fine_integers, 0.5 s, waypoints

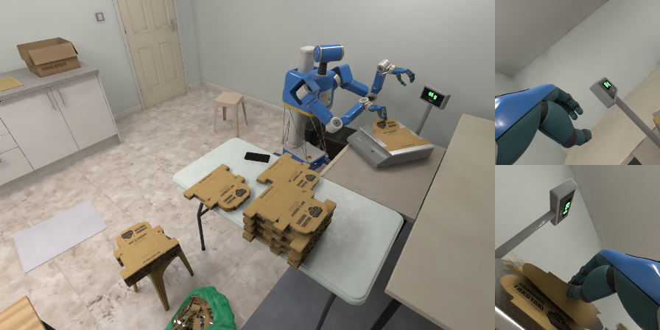R 593 79 890, 78 -29 -56, 52 -20 83, 0, tips 15 37 126, 22 47 125, 4 48 127. L 572 308 1092, 72 -1 -69, -69 1 -72, 32, tips 15 -23 124, 21 -70 125, 4 -70 125. Base. Camera 1272 -1753 1832, -60 50 -63, 64 77 0
59274,7865,88999,18514,12728,6818,0,1529,3671,12555,2220,4702,12455,434,4798,12658,57155,30796,109232,-17393,17543,-7511,3193,1507,-2344,12438,2107,-7041,12502,370,-7032,12549,0,0,0

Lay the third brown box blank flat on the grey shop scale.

58671,8064,85510,18539,12720,6789,0,1608,5180,12079,2052,3975,12215,468,4254,12369,57165,30803,109223,-17394,17541,-7516,3239,1505,-2284,12413,2104,-7036,12573,372,-7062,12513,0,-16,1
